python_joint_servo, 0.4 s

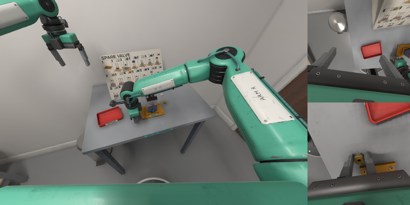R joints 101 2 -110 96 -81 69 -16, 488 104 26, 0 0 -100, 96 28 0, 28. L joints 124 50 -109 83 110 -100 31, 625 378 302, 0 0 -100, 0 -100 0, 110. Torso joints 587. Camera 136 1 529, 69 -1 -72, -1 -100 0
right.servo_j([1.754, 0.033, -1.925, 1.671, -1.420, 1.211, -0.277])
right.gripper.move(0.028)
left.servo_j([2.159, 0.877, -1.904, 1.446, 1.917, -1.745, 0.538])
left.gripper.move(0.110)
torso.move(0.587)

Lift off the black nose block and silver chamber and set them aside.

right.servo_j([1.757, 0.034, -1.923, 1.671, -1.416, 1.214, -0.279])
right.gripper.move(0.056)
